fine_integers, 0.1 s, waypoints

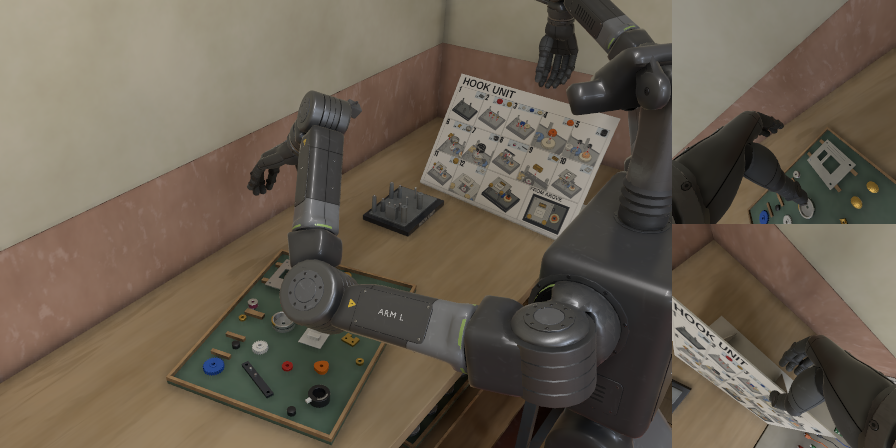R 413 -643 298, -2 49 -87, 4 -87 -49, 40, tips 15 19 124, 21 74 125, 4 74 125, -12 75 122, -28 77 109. L 602 49 232, 0 0 -100, -100 0 0, 96, tips 15 12 123, 21 -106 124, 4 -106 125, -13 -107 122, -28 -104 102. Base. Camera -121 793 845, 53 -65 -55, -78 -63 -1
41272,-64275,29797,-26246,-590,168,4021,1500,1907,12402,2083,7428,12515,422,7428,12541,-1243,7472,12166,-2761,7655,10930,60234,4937,23233,22202,-22217,-2,9600,1511,1198,12309,2107,-10567,12423,401,-10621,12529,-1251,-10689,12155,-2812,-10439,10221,0,0,0

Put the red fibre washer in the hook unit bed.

41260,-64495,30191,-26267,-593,177,4034,1511,1884,12404,2080,7436,12513,426,7437,12537,-1240,7480,12162,-2768,7672,10929,60224,4879,23245,22219,-22202,-24,9600,1511,1198,12309,2107,-10567,12423,401,-10621,12529,-1251,-10689,12155,-2812,-10439,10221,-19,-34,-14
